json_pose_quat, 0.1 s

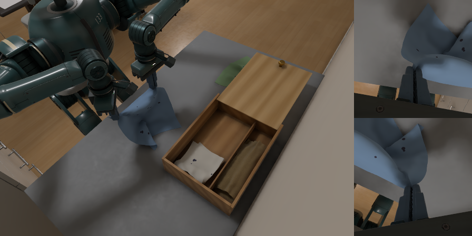R 374 -147 157, -1 0 -100, 68 -73 -1, 2. L 373 33 143, 0 1 -100, -3 -100 -1, 3. Base. Camera 833 -355 739, -40 43 -80, 79 62 -6
{"right": {"position": [0.374, -0.147, 0.157], "rotation": [0.001, -0.930, -0.368, 0.005], "gripper": 0.002}, "left": {"position": [0.373, 0.033, 0.143], "rotation": [0.003, -1.000, 0.017, 0.002], "gripper": 0.003}, "base": [0.000, 0.000, 0.000]}

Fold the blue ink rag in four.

{"right": {"position": [0.375, -0.144, 0.175], "gripper": 0.001}, "left": {"position": [0.374, 0.035, 0.164], "rotation": [0.005, -1.000, 0.017, 0.002], "gripper": 0.004}}
